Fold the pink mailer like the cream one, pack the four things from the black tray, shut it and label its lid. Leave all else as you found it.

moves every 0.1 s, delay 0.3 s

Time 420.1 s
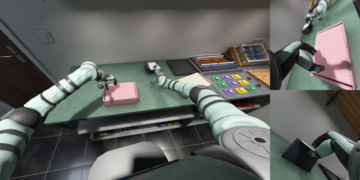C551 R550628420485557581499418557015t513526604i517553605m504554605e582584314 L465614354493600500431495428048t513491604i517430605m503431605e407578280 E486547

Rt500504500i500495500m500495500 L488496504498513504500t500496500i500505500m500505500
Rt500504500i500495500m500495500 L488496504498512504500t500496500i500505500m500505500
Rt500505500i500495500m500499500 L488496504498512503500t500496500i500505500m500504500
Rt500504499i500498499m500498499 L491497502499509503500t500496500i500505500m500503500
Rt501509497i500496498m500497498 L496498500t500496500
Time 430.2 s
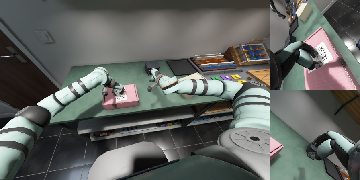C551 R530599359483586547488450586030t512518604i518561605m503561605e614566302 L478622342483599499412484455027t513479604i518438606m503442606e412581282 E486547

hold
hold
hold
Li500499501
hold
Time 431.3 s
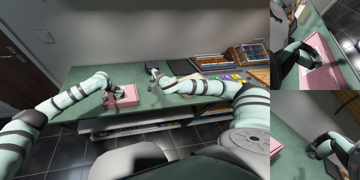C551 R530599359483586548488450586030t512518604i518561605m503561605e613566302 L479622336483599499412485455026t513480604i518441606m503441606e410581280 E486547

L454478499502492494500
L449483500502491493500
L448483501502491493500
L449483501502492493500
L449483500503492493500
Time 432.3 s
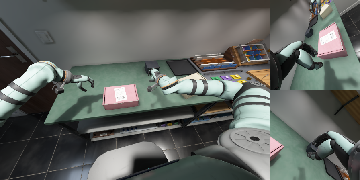C551 R530599359482586548488450586030t512518604i518561605m503561605e614566302 L432600337505600506428508431029t513482604i518439606m503439606e382573255 E486547

hold
L501498499
hold
hold
hold
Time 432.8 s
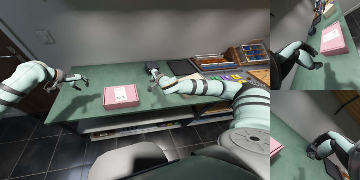C551 R530599359483586548488450586030t512518604i518561605m503561605e614566302 L430599337507600506429509431029t513482604i518439606m503439606e381572254 E486547

hold
hold
hold
hold
hold
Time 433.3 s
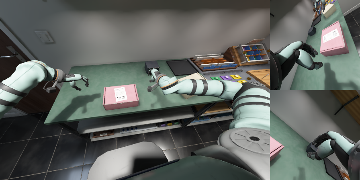C551 R530599359483586548488450586030t512518604i518561605m503561605e614566302 L430599337507600506429509431029t513482604i518439606m503439606e382572255 E486547

hold
hold
hold
hold
hold
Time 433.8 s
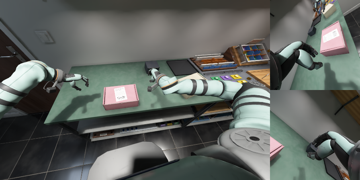C551 R530599359483586548488450586030t512518604i518561605m503561605e614566302 L430599337507600506429509431029t513482604i518439606m503439606e382572255 E486547

done
